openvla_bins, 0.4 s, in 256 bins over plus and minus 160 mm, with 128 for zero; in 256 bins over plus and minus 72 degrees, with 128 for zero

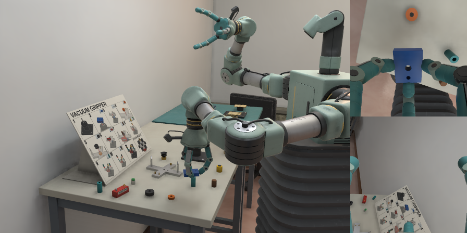R 114 -335 1276, -79 21 -57, -61 -31 73, 142, tips 0 -82 147, 71 41 147, -71 41 147. L 65 180 1097, -1 97 24, -55 -20 81, 35, tips 0 28 146, 25 -15 146, -17 -10 145. Base. Camera 538, 1 -97 -24

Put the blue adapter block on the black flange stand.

128 128 128 128 128 128 255 128 128 128 128 128 128 128 128 128 123 122 127 128 113 124 36 128 130 129 130 128 129 126 126 130 128 128 128
